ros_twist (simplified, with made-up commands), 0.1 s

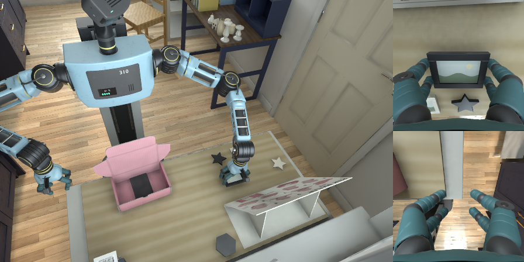R 362 -301 150, 0 0 -100, 0 -100 0, 40, tips 19 -28 131, 19 28 131, -19 28 131, -19 -28 131. L 500 413 45, 0 0 -100, -5 -100 0, 95, tips 19 55 131, 19 -56 131, -19 -55 132, -19 56 132. Base. Camera 934 -27 1051, -57 29 -77, 36 93 8

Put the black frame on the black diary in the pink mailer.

right_twist: {linear: {x: 0.000, y: 0.000, z: 0.000}, angular: {x: 0.00, y: 0.00, z: 0.00}}
right_gripper: {position: 0.041}
right_thumb: {thumb_x: 0.000, thumb_y: 0.000, thumb_z: 0.000}
right_index: {index_x: 0.000, index_y: 0.000, index_z: 0.000}
right_middle: {middle_x: 0.000, middle_y: 0.000, middle_z: 0.000}
right_ring: {ring_x: 0.000, ring_y: 0.000, ring_z: 0.000}
left_twist: {linear: {x: -0.027, y: -0.076, z: 0.244}, angular: {x: 0.00, y: 0.00, z: 0.00}}
left_gripper: {position: 0.080}
left_thumb: {thumb_x: 0.000, thumb_y: 0.000, thumb_z: 0.000}
left_index: {index_x: 0.000, index_y: 0.000, index_z: 0.000}
left_middle: {middle_x: 0.000, middle_y: 0.000, middle_z: 0.000}
left_ring: {ring_x: 0.000, ring_y: 0.000, ring_z: 0.000}
cmd_vel: {linear: {x: 0.000, y: 0.000}, angular: {z: 0.00}}
